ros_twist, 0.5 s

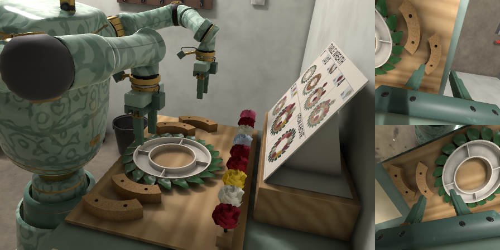R 386 -129 165, 0 1 -100, 11 99 1, 54. L 437 276 145, 0 0 -100, 5 100 0, 54. Base. Camera 647 -760 523, -22 87 -44, 96 26 5

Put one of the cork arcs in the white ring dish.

right_twist: {linear: {x: -0.028, y: -0.107, z: -0.145}, angular: {x: 0.00, y: 0.00, z: -0.11}}
right_gripper: {position: 0.054}
left_twist: {linear: {x: -0.009, y: -0.015, z: -0.105}, angular: {x: 0.00, y: -0.01, z: -0.03}}
left_gripper: {position: 0.054}
cmd_vel: {linear: {x: 0.000, y: 0.000}, angular: {z: 0.000}}
